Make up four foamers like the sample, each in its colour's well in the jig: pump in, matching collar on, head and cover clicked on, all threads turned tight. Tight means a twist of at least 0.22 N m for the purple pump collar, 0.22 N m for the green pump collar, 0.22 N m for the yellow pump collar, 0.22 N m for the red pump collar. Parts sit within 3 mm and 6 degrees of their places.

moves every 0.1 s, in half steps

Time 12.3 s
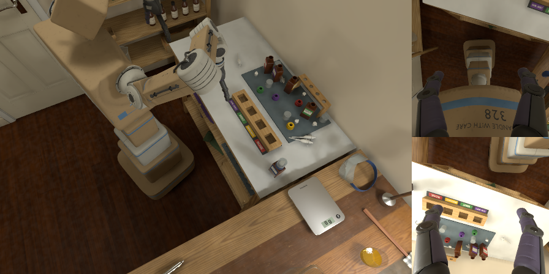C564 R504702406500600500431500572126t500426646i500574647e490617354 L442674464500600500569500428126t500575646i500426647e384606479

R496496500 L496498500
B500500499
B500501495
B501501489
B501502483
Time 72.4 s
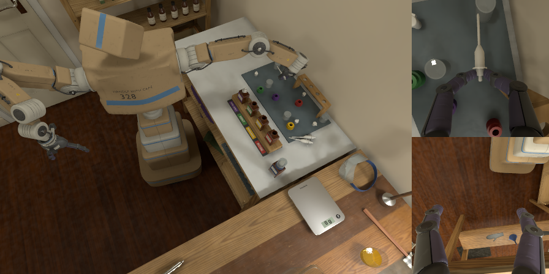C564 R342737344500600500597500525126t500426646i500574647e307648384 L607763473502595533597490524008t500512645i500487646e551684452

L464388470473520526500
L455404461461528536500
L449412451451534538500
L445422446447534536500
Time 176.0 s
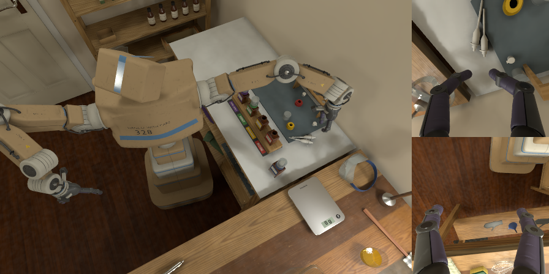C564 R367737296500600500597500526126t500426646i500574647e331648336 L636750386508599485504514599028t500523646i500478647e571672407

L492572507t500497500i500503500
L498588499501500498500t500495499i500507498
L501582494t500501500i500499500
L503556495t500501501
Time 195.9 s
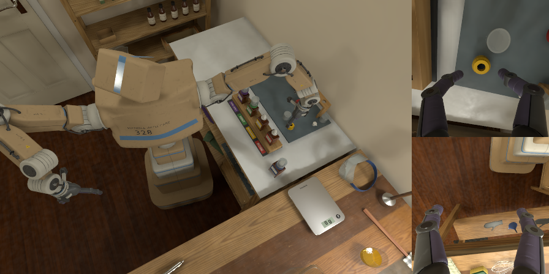C564 R367737296500600500597500526126t500426646i500574647e331648336 L609769401500600500572500569061t500539646i500462646e563658405

L501528503
hold
L497498501500500500500
hold
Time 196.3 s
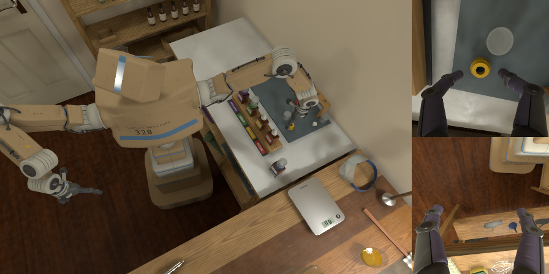C564 R367737296500600500597500526126t500426646i500574647e331648336 L609772401500600500572500569061t500539646i500462646e565661405

hold
hold
hold
L497508501t500495500i500505500
L497520501
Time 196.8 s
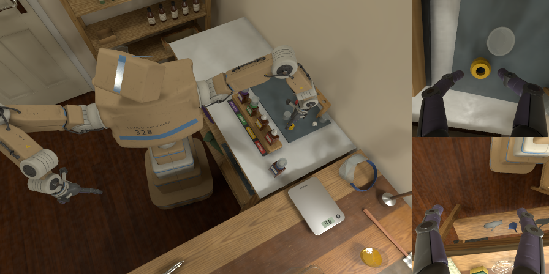C564 R367737296500600500597500526126t500426646i500574647e331648336 L609773401500600500572500569056t500537646i500464646e565661405

L497524501498500499500t500495500i500505500
L497522501t500495500i500505500
L497512501t500495500i500505500
Lt500495500i500505500
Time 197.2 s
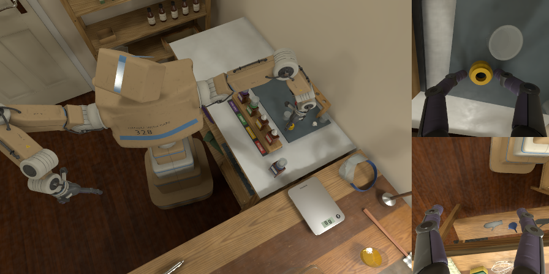C564 R367737296500600500597500526126t500426646i500574647e331648336 L609777401500600500572500569045t500531646i500470647e567665406

Lt500495500i500505500
Lt500495500i500505500
Lt500495500i500505500
L499492502t500498499i500503499
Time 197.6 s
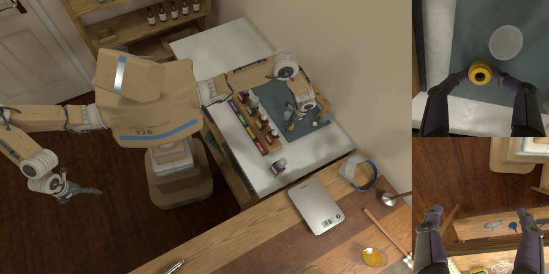C564 R367737296500600500597500526126t500426646i500574647e331648336 L609777401500600500572500569037t500527646i500473647e567665406

L496468503t500494498i500510497
L495440502500496500500t500489496i500518494
L487412500500478500500t500487496i500520494e461442497
L478398500500456500500t500487496e449434503
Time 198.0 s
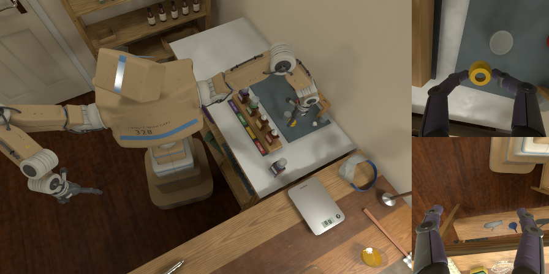C564 R367737296500600500597500526126t500426646i500574647e331648336 L608764401501600500565500576034t500526645i500475646e563657406

L467400498500434500500
L460416499499418502500
L451428499499412502500e450462557
L443434497501410503500e454478580
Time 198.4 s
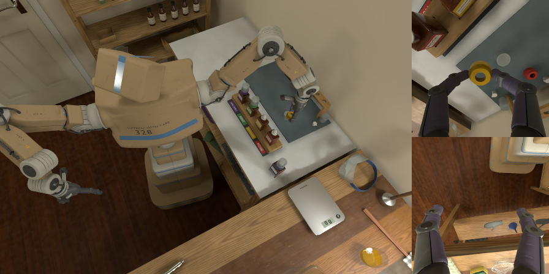C564 R367737296500600500597500526126t500426646i500574647e331647336 L599747401501600499512501599034t500526645i500475646e551646413

L434442497501410503500e459492587
L428448496499410502500e466504586
L424460494499410502500e478520585
L420470494501412503500e489536582
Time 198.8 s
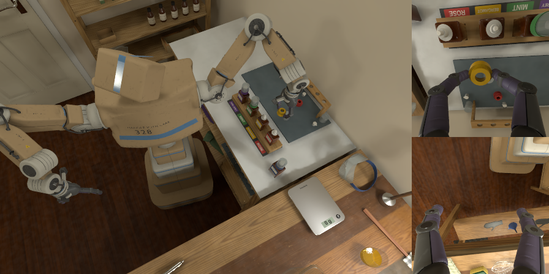C564 R367737296500600500597500526126t500426646i500574647e331647336 L584738399501600499450501587034t500526645i500475646e543646432

L413484493501414503500e501548575
L415498494501424503500e510554562
L435514495502450501500e519550542
L454524496502476501500e519538524
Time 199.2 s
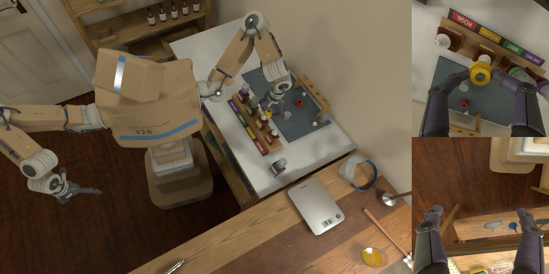C564 R367737296500600500597500526126t500426646i500574647e331648336 L569739398501600500417501556034t500526645i500475646e543656446

L479518498e513518509
L491506500
hold
L497498501499500502500
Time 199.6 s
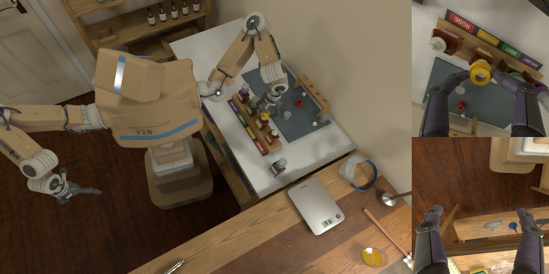C564 R367737296500600500597500526126t500426646i500574647e331648336 L567741398501600500416500555034t500526645i500475646e545658447

hold
hold
L499496502
hold
L498502504t500483495i500523492
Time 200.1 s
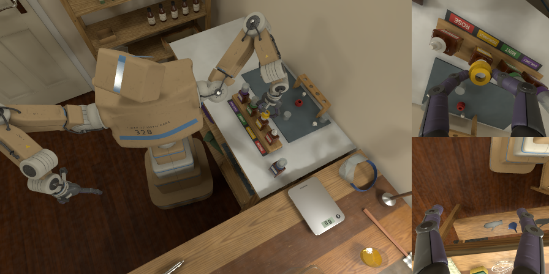C564 R367737296500600500597500526126t500426646i500574647e331648336 L567741398500600500416500555034t500526645i500475646e545658447

L499510506i500524491
L499518506t500482494i500525491
L500524504
L499526502
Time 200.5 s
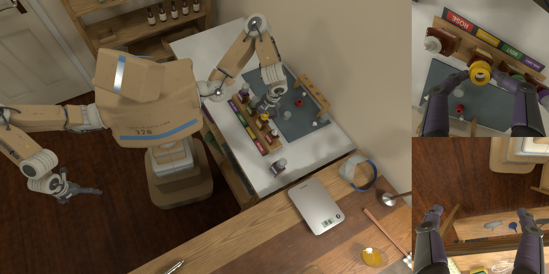C564 R367737296500600500597500526126t500426646i500574647e331648336 L567745399500600500416500555034t500525645i500475646e546660447

L499522502
L499518502
L497514501
L497508501499506497500
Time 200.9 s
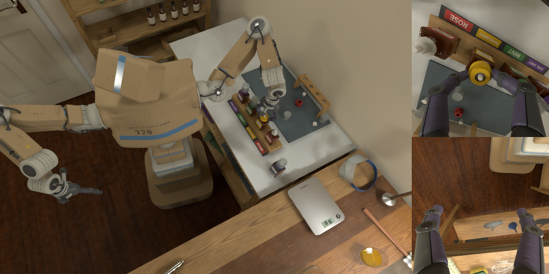C564 R367737296500600500597500526126t500426646i500574647e331648336 L567749399500600500417500555034t500525645i500475646e549663447

L498502504498518499500
L498500504500546500500
L501500503500582500500
L502500501500608500500
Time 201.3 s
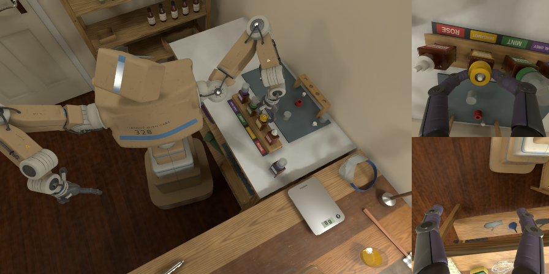C564 R367737296500600500597500526126t500426646i500574647e331648336 L567749399500600499446501584034t500525645i500475646e548663447

L499500502500618500500
L499500502501620498500
L500500500501620498500
L500500500500618500500
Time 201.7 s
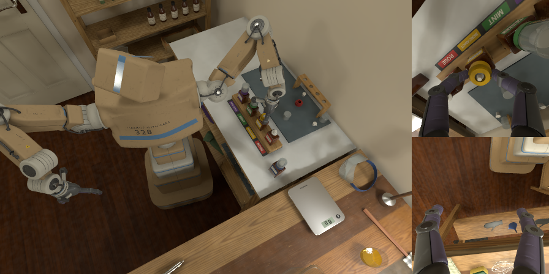C564 R367737296500600500597500526126t500426646i500574647e331648336 L567749398500600500526500596034t500525645i500475646e549663447

L499500502500620500500
L499500502501620498500
L499500502501622498500
L499500502502620501500
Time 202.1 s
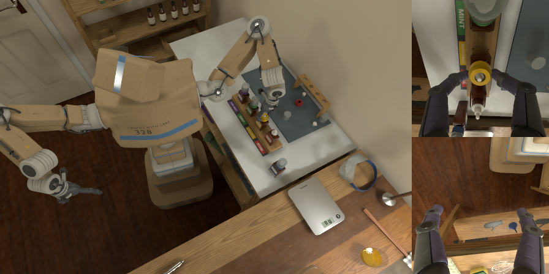C564 R367737296500600500597500526126t500426646i500574647e331648336 L567750398500600500590500544034t500525645i500475646e549662447

L499500502502618501500
L499500502501616498500
L499500502501620498500
L499500502500622500500
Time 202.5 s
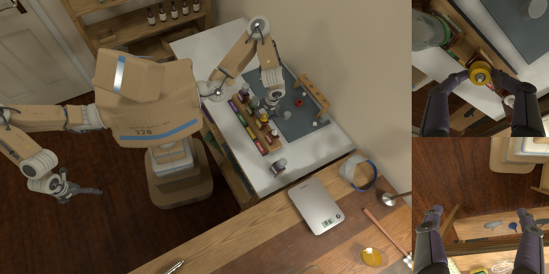C564 R367737296500600500597500526126t500426646i500574647e331648336 L567750398501600500593500463034t500525645i500475646e549662446

L498500504500620500500
L498500504500620500500
L498500504500620500500
L498500504500620500500
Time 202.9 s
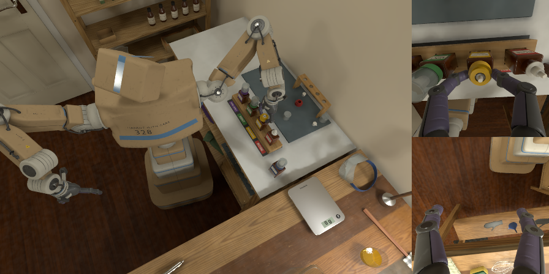C564 R367737296500600500597500526126t500426646i500574647e331648336 L567750398500600500534500406034t500525645i500475646e549662447

L498500504500618500500
L498500504501620498500
L500500504501616498500
L500500504500618500500
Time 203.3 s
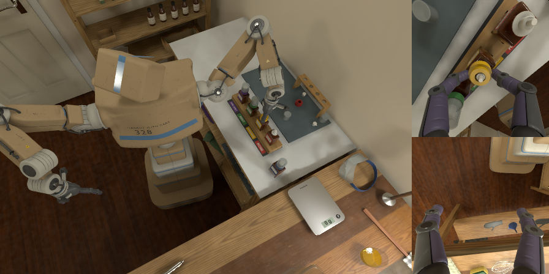C564 R367737296500600500597500526126t500426646i500574647e331648336 L567750399501600500452500412034t500525645i500475646e548662447

L501500503500618500500
L501500503500618500500
L501500503500618500500
L501500503500594500500
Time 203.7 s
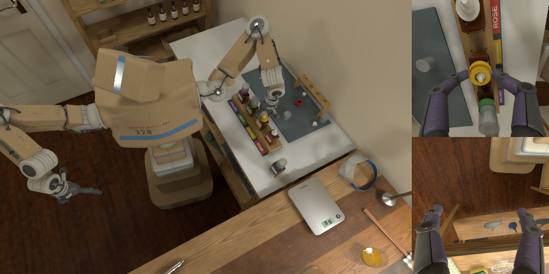C564 R367737296500600500597500526126t500426646i500574647e331648336 L567750399501600499403500475034t500525645i500475646e548662447

L499500502500552500500
hold
hold
hold
L501500503500498500500t500491498i500513497
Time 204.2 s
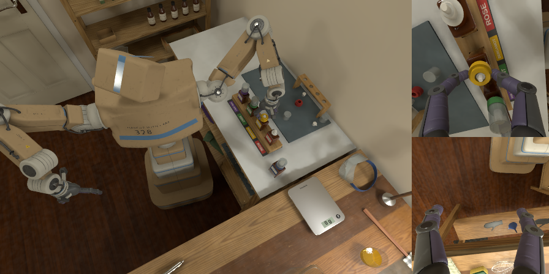C564 R367737296500600500597500526126t500426646i500574647e331648336 L567750399501600499401500488034t500525645i500475646e548663447

L501498503500488500500t500499500i500501500
L499496502500452500500t500502500i500498500
L499494502502414501500t500504500i500496500
L501494503500392500500t500506500i500495500
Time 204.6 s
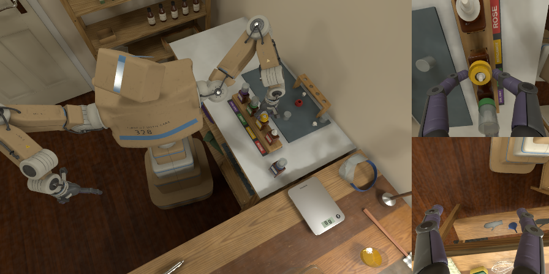C564 R367737296500600500597500526126t500426646i500574647e331648336 L567750399500600500410500457039t500528646i500472646e548662447

L501496503500386500500t500505500i500495500
L499496502500382500500i500497500
L497498501500384500500
L497498501498382499500
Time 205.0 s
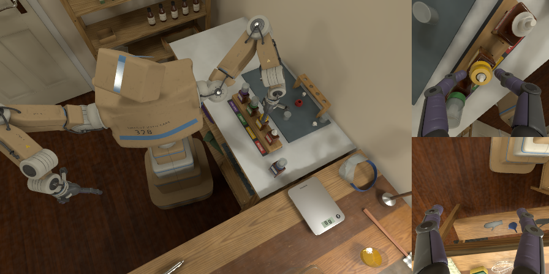C564 R367737296500600500597500526126t500426646i500574647e331648336 L567749399500600500469500405048t500533646i500468646e548662447

L496498503498382499500
L499496502500382500500
L499496502500384500500
L499498502500382500500
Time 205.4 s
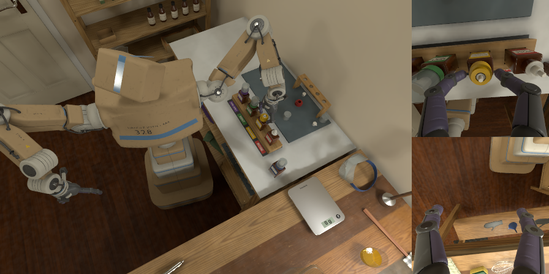C564 R367737296500600500597500526126t500426646i500574647e331648336 L567749399500600500550500413048t500533646i500468646e548662447

L497498501500382500500
L497498501500382500500
L497498501500382500500
L499498502498386499500
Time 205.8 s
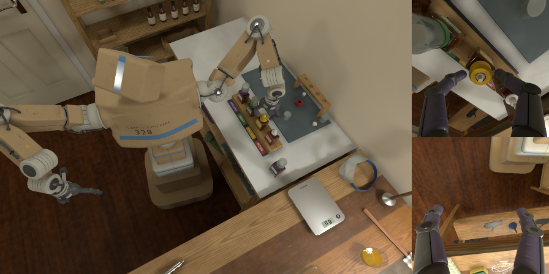C564 R367737296500600500597500526126t500426646i500574647e331648336 L567749399500600500598500480048t500533646i500468646e548662447

L499498502498384499500
L499498502500382500500
L499498502499382502500
L500496500499384502500
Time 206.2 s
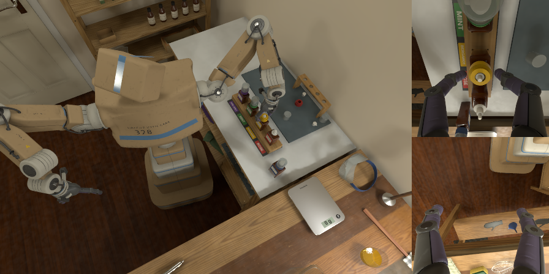C564 R367737296500600500597500526126t500426646i500574647e331648336 L567749399500600500581500558048t500533646i500468646e548662447

L499496502498382499500
L497498501500382500500
L497498501500382500500
L499498502500384500500
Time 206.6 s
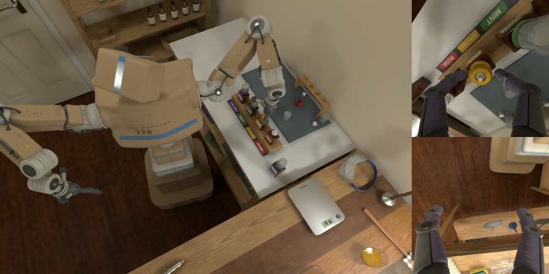C564 R367737296500600500597500526126t500426646i500574647e331648336 L567749398500600500511500599048t500533646i500468646e548662447

L499498502498382499500
L499498502498382499500
L499496502500382500500
L499496502500384500500
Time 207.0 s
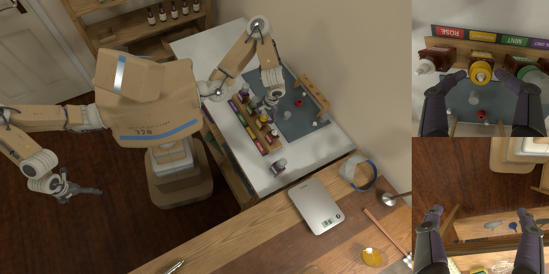C564 R367737296500600500597500526126t500426646i500574647e331648336 L567749398501600500433500575048t500533646i500468646e548662446

L499498502498392499500
L498498504498430499500
hold
hold
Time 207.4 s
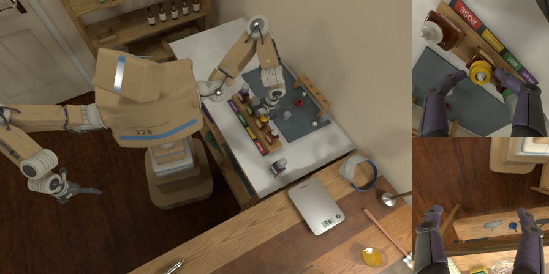C564 R367737296500600500597500526126t500426646i500574647e331648336 L567749399501600500405501532048t500533646i500468646e548662447

L499498502500500500500
hold
Lt500496500i500504500
L499500502500504500500
L499500502500508500500t500496500i500505500
L500500500500514500500t500496500i500504500
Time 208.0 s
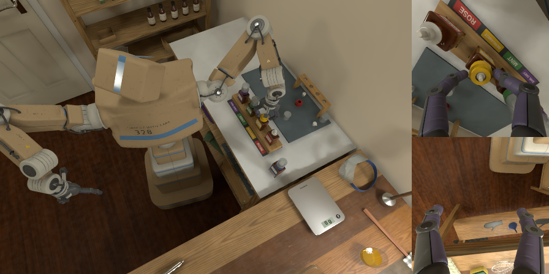C564 R367737296500600500597500526126t500426646i500574647e331648336 L567750399501600500406501534041t500529646i500472646e548662447

L499498502500524500500t500496500i500504500
L499498502500556500500t500496500i500504500
L499498502500590500500t500498500
L497498501500610500500t500493498i500512497
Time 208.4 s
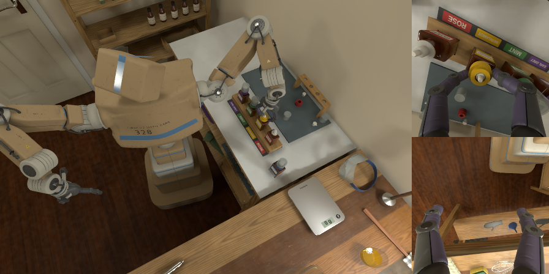C564 R367737296500600500597500526126t500426646i500574647e331648336 L567750399501600500426500567037t500527646i500474647e549662447

L497498501500614500500t500487496i500520494e505506503
L499498502500616500500t500485495i500522492
L499498502500616500500t500483495i500523492
L497498501500616500500
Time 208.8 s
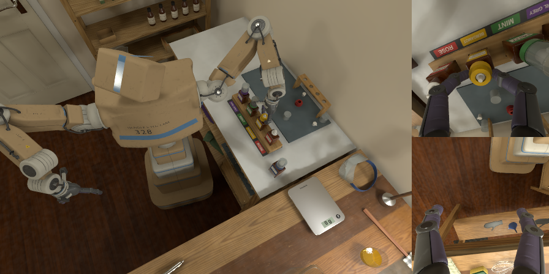C564 R367737296500600500597500526126t500426646i500574647e331647336 L567750398500600500497500600034t500526646i500475646e549663447

L497498501500616500500
L499498502501616498500t500484495
L498498504501616498500
L498498504501614498500
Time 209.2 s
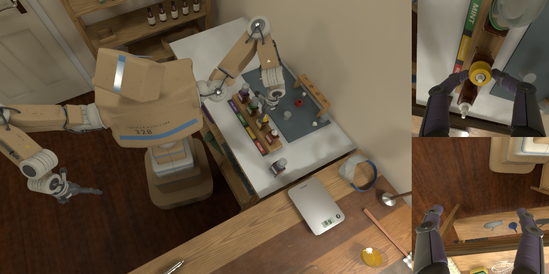C564 R367737296500600500597500526126t500426646i500574647e331647336 L567750398501600500572500569034t500526646i500475646e549663447

L498498504500614500500
L499498502502614501500
L499498502501616498500
L499498502501614498500
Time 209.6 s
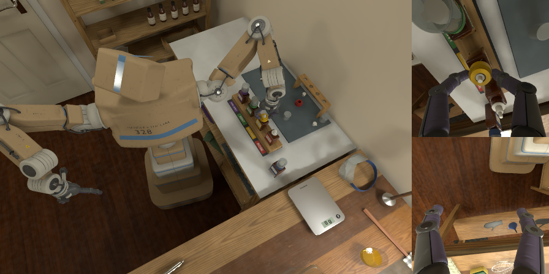C564 R367737296500600500597500526126t500426646i500574647e331647336 L567750398500600500600500496034t500526646i500475646e549663447

L498498504500616500500
L499498502500616500500
L499498502500614500500
L499498502501614498500
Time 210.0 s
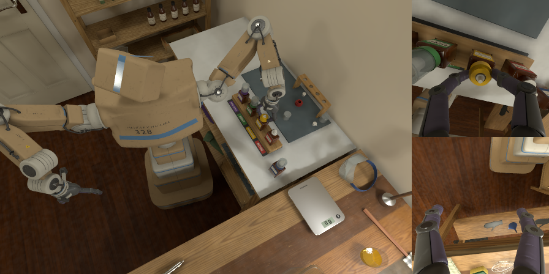C564 R367737296500600500597500526126t500426646i500574647e331647336 L567750399500600500564500423034t500526646i500475646e549663447

L499498502500614500500
L499498502500614500500
L501498503500616500500
L501498503500614500500
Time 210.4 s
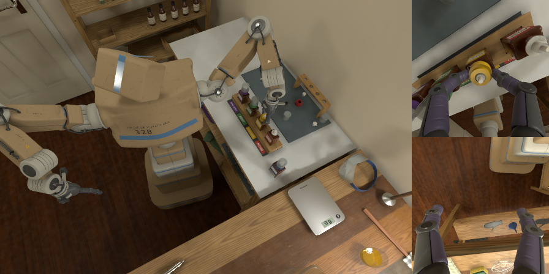C564 R367737296500600500597500526126t500426646i500574647e331647336 L567750399500600500487500401034t500526646i500475646e549662447

L499498502500614500500
L499498502500614500500
L499498502500616500500
L499498502500614500500
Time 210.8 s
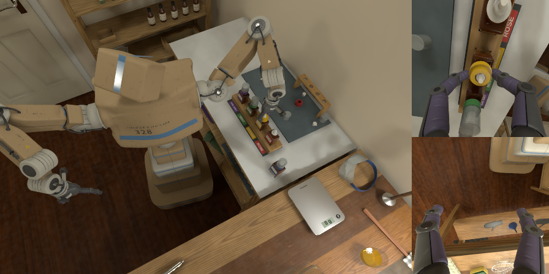C564 R367737296500600500597500526126t500426646i500574647e331647336 L567750399500600500419500441034t500526646i500475646e549662447

L499498502500608500500
L499498502500570500500
hold
hold
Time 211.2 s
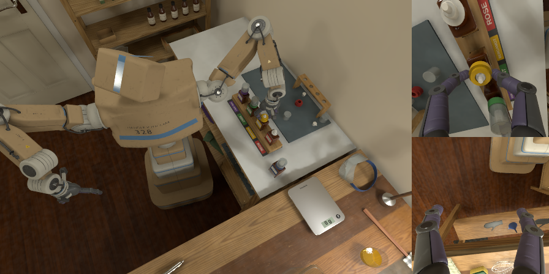C564 R367737296500600500597500526126t500426646i500574647e331647336 L567750399500600500401500488034t500526646i500475646e549662446

hold
hold
hold
L501498503
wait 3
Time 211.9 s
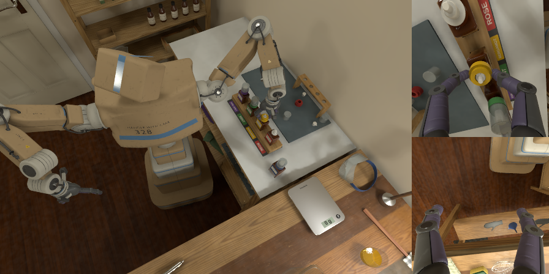C564 R367737296500600500597500526126t500426646i500574647e331647336 L568750399500600500401500488034t500526646i500475646e549662446

L499498502498498499500t500492498i500512497
L499496502498488499500t500501500i500501500
L499496502501452498500t500502500i500498500
L499496502500412500500t500504500i500496500
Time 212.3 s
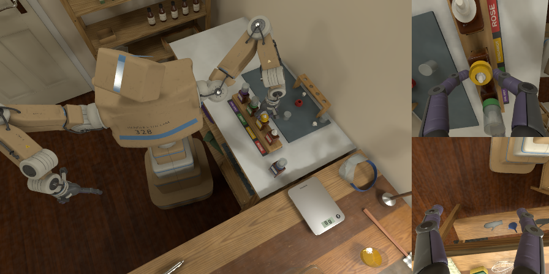C564 R367737296500600500597500526126t500426646i500574647e331647336 L568750399500600500406501466038t500528646i500474647e549662447

L499496502500390500500t500505500i500493500
L499496502500382500500t500506500i500494500
L497498501500382500500t500503500i500496500
L497498501498382499500
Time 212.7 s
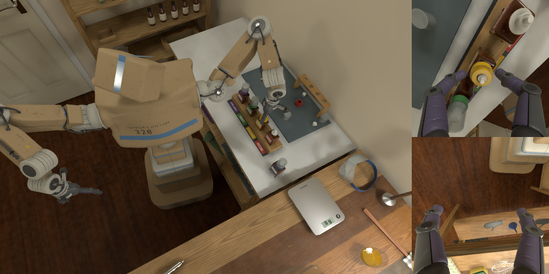C564 R367737296500600500597500526126t500426646i500574647e331647336 L568750399500600500462500408049t500534646i500468647e549662446

L496498503498378499500t500499500
L498496504500378500500
L499496502500382500500
L498498499500380500500
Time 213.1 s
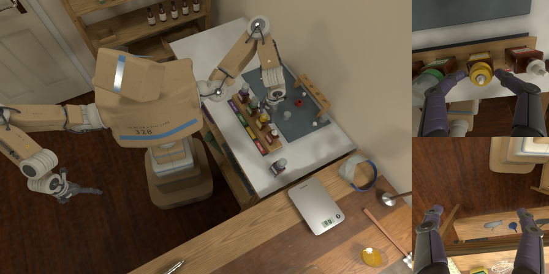C564 R367737296500600500597500526126t500426646i500574647e331647336 L568750399501600500546500411049t500533646i500467647e549662447

L497498501500380500500
L499498502500382500500
L499498502498380499500e503508504
L497498501498378499500
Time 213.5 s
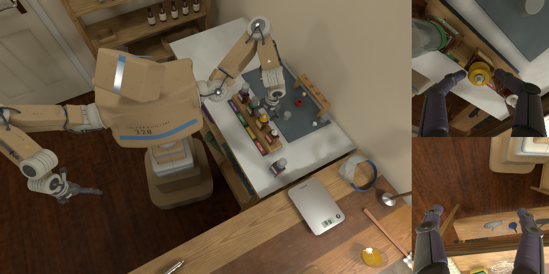C564 R367737296500600500597500526126t500426646i500574647e331648336 L568750398501600500597499476049t500533646i500467647e549663447

L497496501500380500500
L499496502499378502500
L499498502499382502500
L499498502500380500500
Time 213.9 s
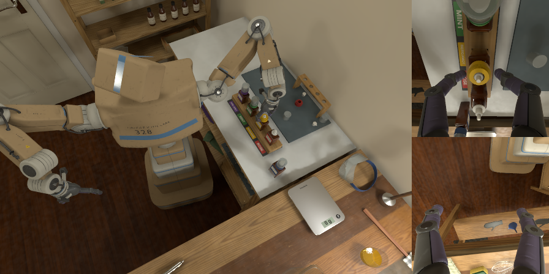C564 R367737296500600500597500526126t500426646i500574647e331648336 L567750399500600500581500558049t500533646i500467647e549663447

L499498502500382500500
L500498500498388499500
L497498501498428499500
L497498501500470500500
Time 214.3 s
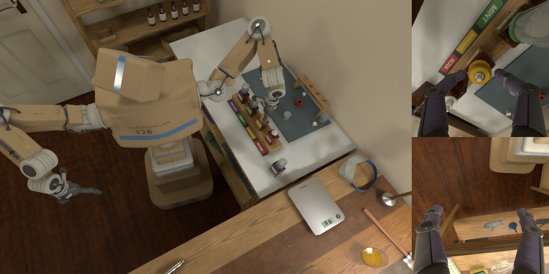C564 R367737296500600500597500526126t500426646i500574647e331648336 L567750398501600500530500595049t500533646i500467647e549663447

hold
hold
L497498501500506500500t500495500i500505500
L498500499500510500500
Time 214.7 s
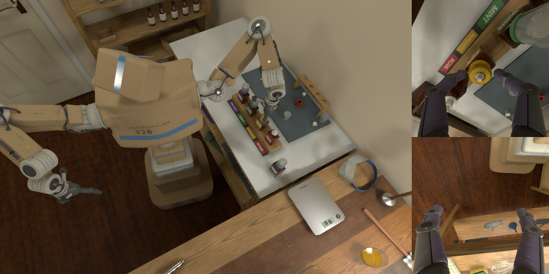C564 R367737296500600500597500526126t500426646i500574647e331648336 L567750398500600500531500595045t500530646i500469647e549663447

L498500499500514500500t500495500i500505500
L497500501500522500500t500495500i500505500
L497498501500544500500t500495500i500505500
L499498502500568500500t500501500i500502500
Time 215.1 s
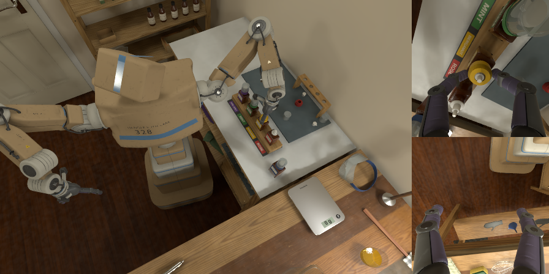C564 R367737296500600500597500526126t500426646i500574647e331648336 L567751398500600500553500585037t500527646i500473647e550663446

L499498502500582500500t500489497i500516495
L497498501500584500500t500478491i500532486
L497498501500586500500t500469486i500542478
L499498502500582500500
